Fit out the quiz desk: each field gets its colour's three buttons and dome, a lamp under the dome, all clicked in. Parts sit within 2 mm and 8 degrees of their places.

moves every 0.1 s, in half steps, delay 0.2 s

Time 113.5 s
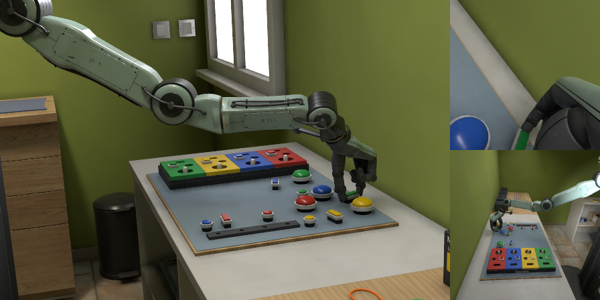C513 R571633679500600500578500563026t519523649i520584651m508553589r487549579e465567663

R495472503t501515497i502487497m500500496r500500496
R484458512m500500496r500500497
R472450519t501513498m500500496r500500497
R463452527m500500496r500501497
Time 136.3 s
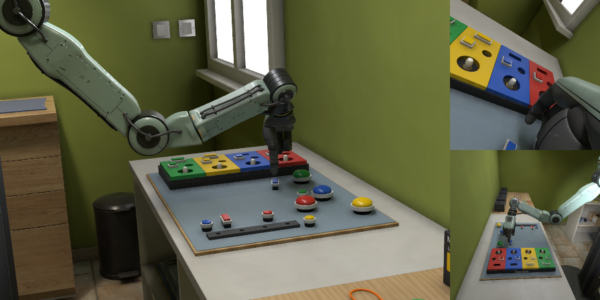C513 R525623717499600500507500600050t519509649i519603650m508553590r487549580e446588677

hold
hold
R500508500t500504500i500496500
R500518500t500506500i500495500
R500526500i500495500
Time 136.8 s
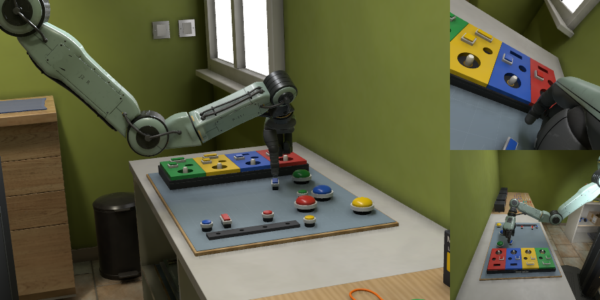C513 R525624717500600500507500600050t519509649i519603650m508553590r487549580e446588677

R500528500t500505500i500495500
R498528499t500504500i500495500
R498524499t500504500i500495500
R498518499t500504500i500495500
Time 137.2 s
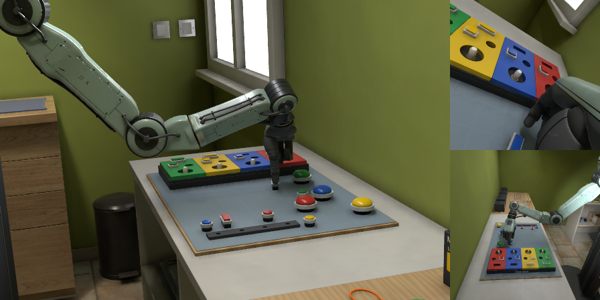C513 R526629717500600500507500600040t519516649i519596650m508553590r487549580e445589677

R500512500t500504500i500495500
Rt500504500i500495500
Rt500504500i500495500
R500500500t500504500i500495500
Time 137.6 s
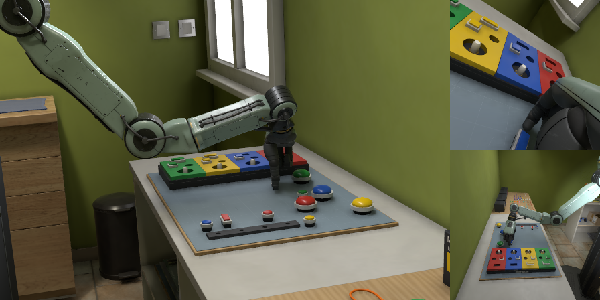C513 R525633717500600500507500600032t519520649i519590650m508553590r487549580e444590677

Rt500504500i500495500
Rt500504500i500495500
Rt501503499i501497499
Rt501508498i501493498m500500497r500500497
Rt501512498i501488498m500499496
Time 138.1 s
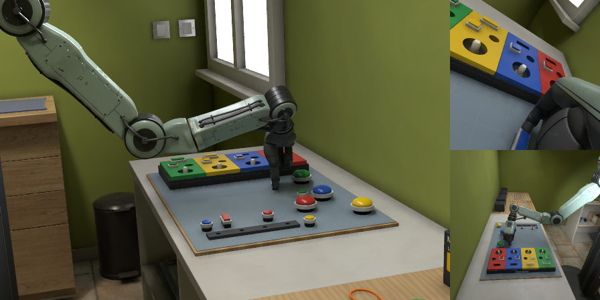C513 R525633717500600500507500600026t519524649i519585650m508553590r487549580e444590677

R500498500t501512498i501488498r500500496
R499486502t501512498i502487498m500500496r500500497
R499472504t501513498m500500496r500500497
R496456515501508498500m500500496r500500497
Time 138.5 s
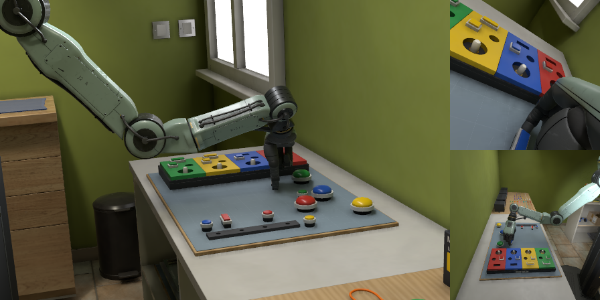C513 R525633717500600500507500600024t519525648i520584650m508552586r487549576e444590677

R489446530500518500500m500500496r500501497
R484452543500526500500m500500496r500501497
R481464553500532500500
R481478553500536500500m500501497r500501497
